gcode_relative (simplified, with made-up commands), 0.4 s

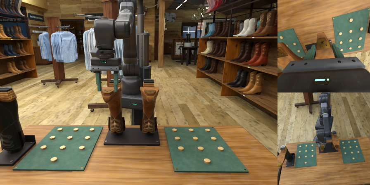R 619 100 1017, 2 1 -100, 14 -99 0, 57. Base. Camera 1266 435 1209, -92 -29 -28, -30 95 -1

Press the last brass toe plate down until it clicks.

G91 G1 X1.8 Y0.7 Z9.7 A-0.2 B0.5 C2.0 S17.4
